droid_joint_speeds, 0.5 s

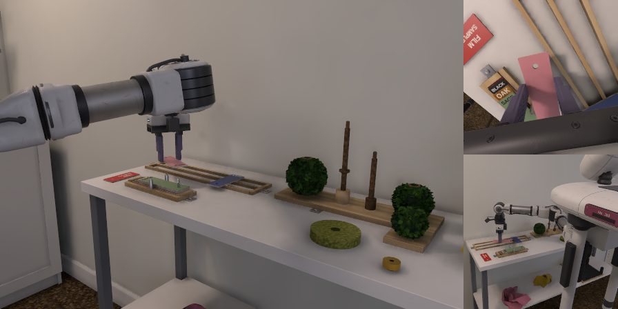R joints 25 97 -90 83 -83 91 -8, 797 167 849, 0 -1 -100, 91 -41 0, 41. Torso joints 538. Base. Camera 46 -623 1105, 78 59 -23, 61 -80 0

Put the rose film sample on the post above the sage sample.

[0.21, 0.10, -0.05, 0.31, 0.10, -0.10, 2.08, 0.72, 0.000, 0.000, 0.000, 0.000]
